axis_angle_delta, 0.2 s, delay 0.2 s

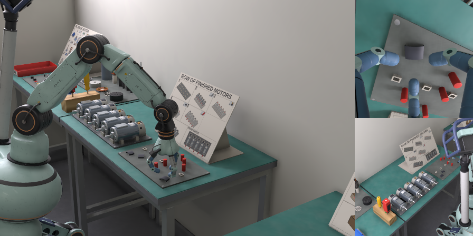R 337 -373 830, 0 0 -100, 10 99 0, 48, tips 0 -32 133, 28 16 133, -27 16 133. Base. Camera -571 -1835 1722, 51 78 -36, 84 -55 0

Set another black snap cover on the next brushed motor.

position: 0.0 0.0 -2.3; rotation: -0.21 -0.16 -0.97 0.2; gripper: 4.7; thumb: 0.0 0.0 0.0; index: 0.0 0.0 0.0; middle: 0.0 0.0 0.0
base: 0.0 0.0 0.0
